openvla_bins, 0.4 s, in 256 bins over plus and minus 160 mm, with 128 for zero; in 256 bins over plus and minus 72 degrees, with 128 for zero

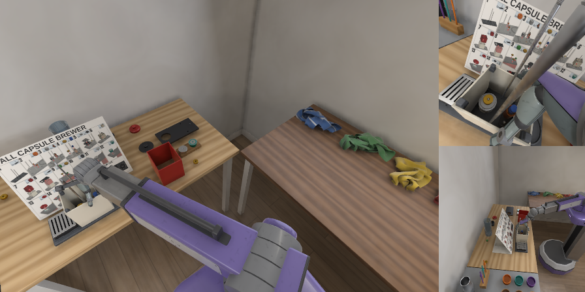R -540 187 852, -16 81 56, -62 -52 58, 93, tips 16 -24 116, 22 113 113, 5 110 120, -12 117 112, -29 115 87. Base. Camera 894, 0 -66 -75

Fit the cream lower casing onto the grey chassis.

136 106 110 128 133 132 254 130 121 121 128 140 119 128 140 120 128 138 120 125 135 120 128 128 128
